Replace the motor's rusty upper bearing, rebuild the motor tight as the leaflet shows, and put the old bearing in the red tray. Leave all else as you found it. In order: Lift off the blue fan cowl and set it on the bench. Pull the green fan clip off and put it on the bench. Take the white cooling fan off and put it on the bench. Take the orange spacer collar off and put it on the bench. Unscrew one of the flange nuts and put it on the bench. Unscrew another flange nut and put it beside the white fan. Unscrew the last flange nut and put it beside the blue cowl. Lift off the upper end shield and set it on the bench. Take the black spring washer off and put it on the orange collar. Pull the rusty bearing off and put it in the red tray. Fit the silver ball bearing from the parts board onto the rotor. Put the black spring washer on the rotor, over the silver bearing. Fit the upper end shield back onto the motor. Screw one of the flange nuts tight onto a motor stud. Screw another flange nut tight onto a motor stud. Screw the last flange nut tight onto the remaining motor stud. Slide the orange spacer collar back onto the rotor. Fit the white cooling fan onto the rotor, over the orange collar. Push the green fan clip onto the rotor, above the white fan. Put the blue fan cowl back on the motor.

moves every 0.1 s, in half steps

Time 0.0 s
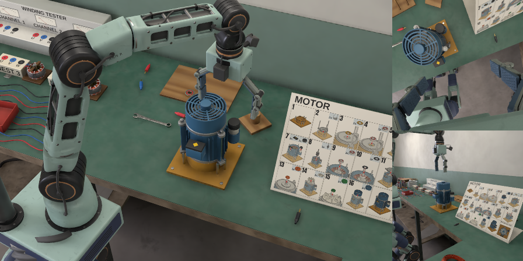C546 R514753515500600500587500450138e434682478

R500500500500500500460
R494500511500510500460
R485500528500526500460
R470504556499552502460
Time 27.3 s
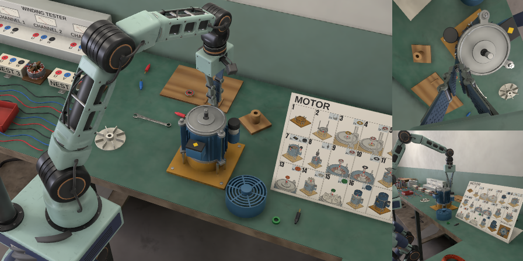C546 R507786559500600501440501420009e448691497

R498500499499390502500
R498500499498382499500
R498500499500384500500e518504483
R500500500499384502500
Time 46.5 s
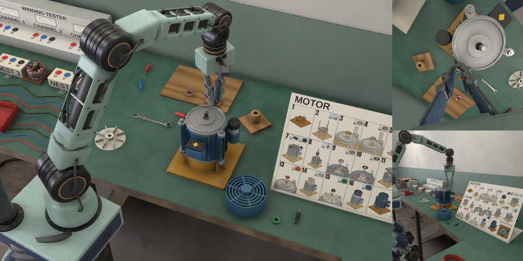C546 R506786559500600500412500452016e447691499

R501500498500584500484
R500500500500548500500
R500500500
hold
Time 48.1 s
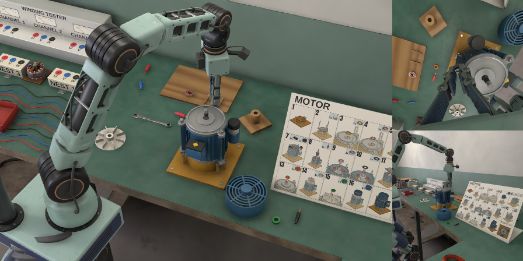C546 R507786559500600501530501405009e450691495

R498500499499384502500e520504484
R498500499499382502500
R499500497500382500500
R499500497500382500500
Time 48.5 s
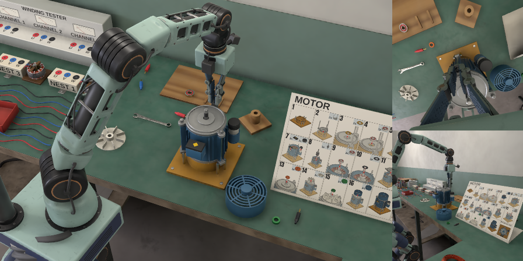C546 R507786559500600501593500464009e454692492

R499500497499382502500
R499500497497384501500e524512481
R499500497500384500500
R499500497500382500500
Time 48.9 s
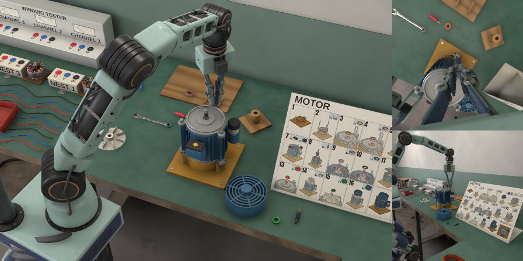C546 R506786559500600501586499550009e458694488

R501500498500386500500
R501500498499400502500
R501500498500416500510
R501500498500452500507
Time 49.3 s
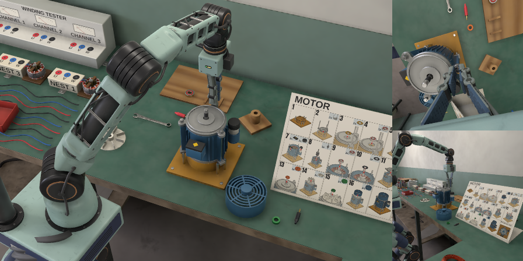C546 R506786559500600501534499594009e462696485

hold
hold
R501500498500500500500
hold
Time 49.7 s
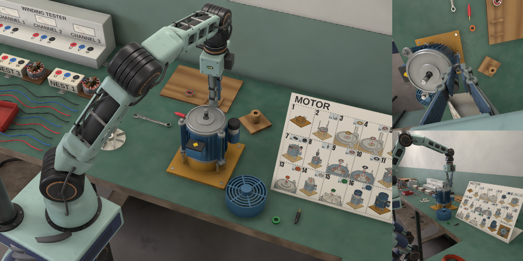C546 R507786558500600501531499595016e463696484

hold
hold
R500500500500536500500
R500500500500572500500e490494510
R497500501500596500500
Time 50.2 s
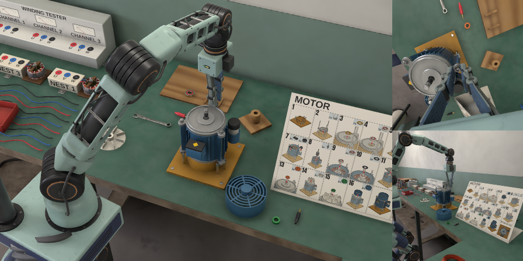C546 R506786559500600501555500583016e461695486

R500500500500610500500
R499500502500616500500
R500500500500618500500
R500498500500616500500
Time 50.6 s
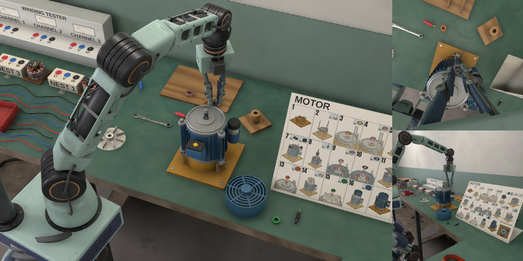C546 R507786558500600501599500513016e456693490

R500498500500618500500e486494513
R499500502500616500500
R500502500500616500500
R500500500500616500500
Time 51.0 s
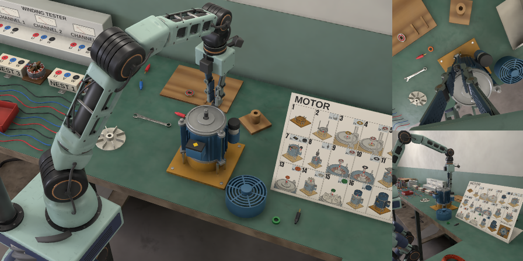C546 R506786559500600501572500431016e453692493

R500498500500616500500
R500500500500616500500
R500500500500616500500
R500500500500616500500
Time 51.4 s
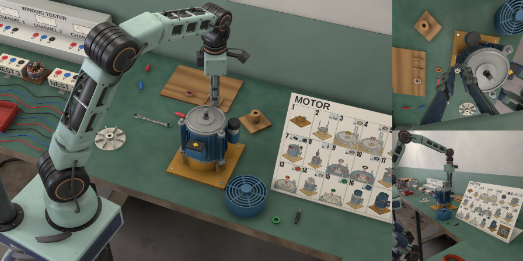C546 R507786558500600501492501400016e449691496

R500500500500618500500e491498509
R500500500500618500500
R500500500500616500500
R499500502500602500500
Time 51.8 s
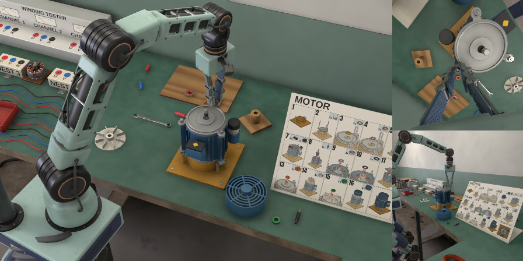C546 R506786559500600501417500444016e447690499

R500500500500582500484
R500500500500548500500
hold
R500500500
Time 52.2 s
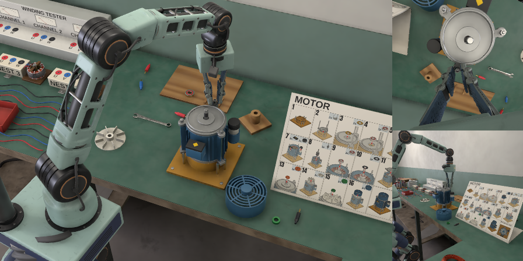C546 R506786559500600501402500480016e445690500

hold
hold
hold
hold
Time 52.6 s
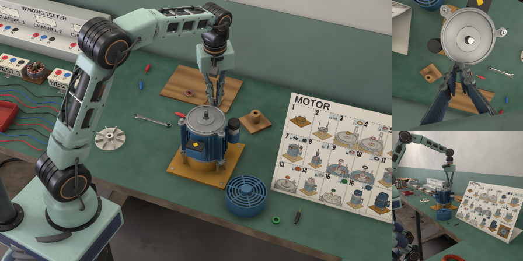C546 R507786559500600501402500480010e445690500

hold
hold
R498500499500494500500
R498500499500466500500
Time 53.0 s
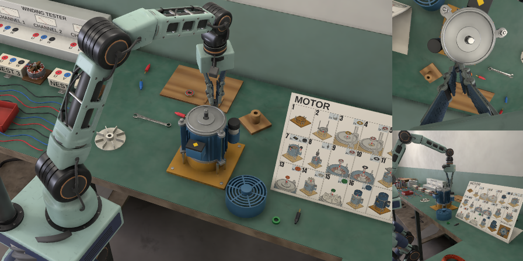C546 R507786559500600501402500478009e445690500

R500500500500432500500
R500500500500404500500
R498500499500390500500e516502483
R498500499500386500500
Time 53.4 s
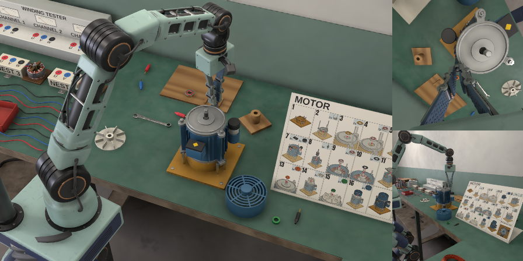C546 R507786559500600501437501422009e447690498

R498500499500384500500
R498500499498382499500
R498500499500384500500
R498500499499384502500
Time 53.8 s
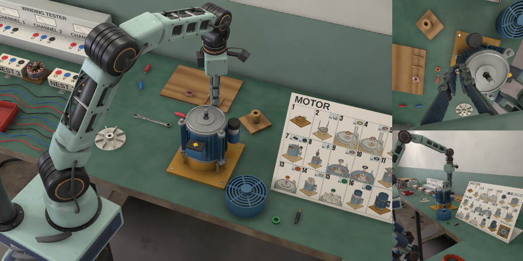C546 R507786559500600501520501402009e450691495

R498500499499382502500e520506484
R498500499500380500500
R498500499500382500500
R498500499500382500500
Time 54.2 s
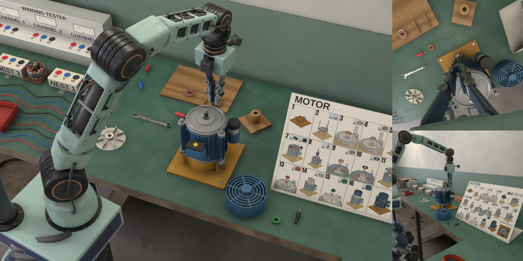C546 R507786559500600501589500455009e454692492

R499500497500386500500e521508482
R499500497500384500500
R499500497500384500500
R501500498498382499500
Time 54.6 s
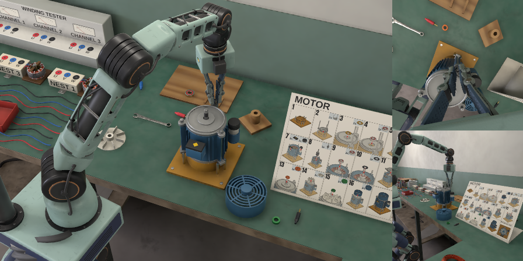C546 R507786559500600501592500540009e458694488

R501500498498386499500
R501500498500396500500e524512481
R501500498500416500510
R501500498500450500507
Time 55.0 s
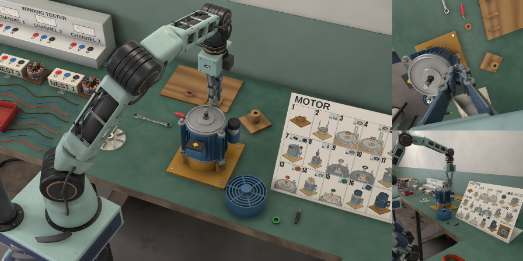C546 R507786559500600501539499592011e462696485

hold
hold
R499500502500506500500
R500500500500536500500
